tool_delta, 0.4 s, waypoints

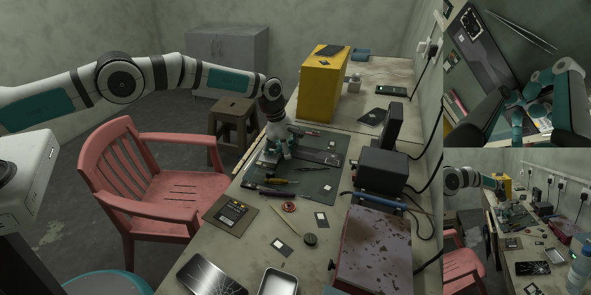R 195 554 728, 33 94 -5, -86 32 41, 29, tips 0 15 129, 26 -8 108, 15 21 105, -16 22 109, -25 -8 108. Camera 560, -4 57 82, 100 6 0

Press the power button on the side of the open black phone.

R502506514501500500504t500506489i500500500m501501504r500500500l500500500
